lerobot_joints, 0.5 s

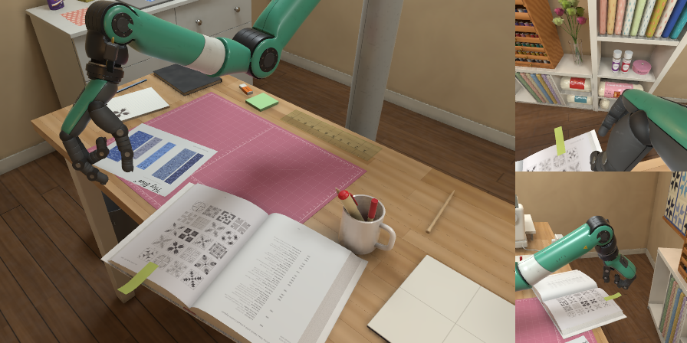R joints 4 47 74 9 -94 38, 850 33 1087, -6 50 -87, 85 -44 -30, 17, tips 22 31 152, 23 81 153, 8 54 91. Camera 1096 665 1583, -55 -55 -63, -70 71 -1
{"j1.pos": 3.8, "j2.pos": 47.4, "j3.pos": 73.8, "j4.pos": 9.5, "j5.pos": -93.7, "j6.pos": 37.9, "grip.pos": 14, "thumb_x.pos": 22.1, "thumb_y.pos": 30.7, "thumb_z.pos": 152.4, "index_x.pos": 23.4, "index_y.pos": 81.3, "index_z.pos": 153.4, "middle_x.pos": 8.4, "middle_y.pos": 53.9, "middle_z.pos": 91.2}

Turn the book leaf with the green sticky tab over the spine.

{"j1.pos": 0.3, "j2.pos": 52.1, "j3.pos": 52.7, "j4.pos": 12.7, "j5.pos": -77.9, "j6.pos": 55.5, "grip.pos": 22, "thumb_x.pos": 21.1, "thumb_y.pos": 25.7, "thumb_z.pos": 153.4, "index_x.pos": 21.4, "index_y.pos": 90.4, "index_z.pos": 154.4, "middle_x.pos": 8.4, "middle_y.pos": 53.9, "middle_z.pos": 93.2}
